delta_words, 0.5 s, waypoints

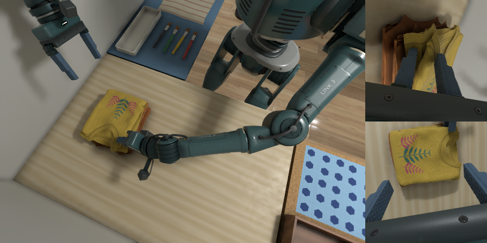R -270 423 347, 28 88 -38, -27 -31 -91, 101. L -192 612 173, -77 58 26, -55 -81 18, 26. Base. Camera 684, 1 93 38, 100 -1 0

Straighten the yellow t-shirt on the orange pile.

R right 0 tipaway 0 L left 9 down 1 away 3 B500500500
